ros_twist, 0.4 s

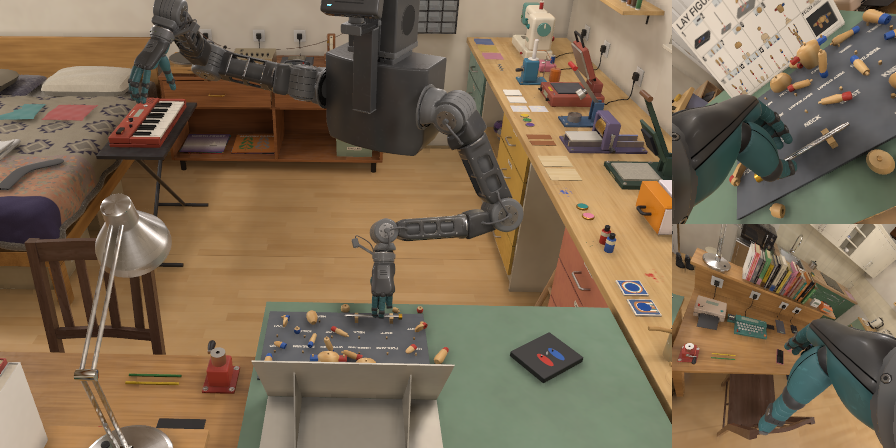R 478 -435 609, 0 0 -100, 100 0 0, 96, tips 15 -12 123, 21 106 124, 4 106 125, -13 107 122. L 369 201 50, 1 1 -100, -87 -50 -1, 24, tips 15 -27 124, 24 -66 125, 7 -67 125, -10 -40 66. Base. Camera 1622 820 1186, -73 -44 -52, -52 86 0

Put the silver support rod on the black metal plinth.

right_twist: {linear: {x: 0.000, y: 0.000, z: 0.000}, angular: {x: 0.00, y: 0.00, z: 0.00}}
right_gripper: {position: 0.096}
right_thumb: {thumb_x: 0.000, thumb_y: 0.000, thumb_z: 0.000}
right_index: {index_x: 0.000, index_y: 0.000, index_z: 0.000}
right_middle: {middle_x: 0.000, middle_y: 0.000, middle_z: 0.000}
right_ring: {ring_x: 0.000, ring_y: 0.000, ring_z: 0.000}
left_twist: {linear: {x: -0.002, y: 0.004, z: -0.022}, angular: {x: -0.01, y: 0.00, z: -0.03}}
left_gripper: {position: 0.024}
left_thumb: {thumb_x: 0.000, thumb_y: 0.000, thumb_z: 0.000}
left_index: {index_x: 0.000, index_y: 0.000, index_z: 0.000}
left_middle: {middle_x: 0.000, middle_y: 0.000, middle_z: 0.000}
left_ring: {ring_x: 0.000, ring_y: 0.000, ring_z: 0.000}
cmd_vel: {linear: {x: 0.000, y: 0.000}, angular: {z: 0.000}}
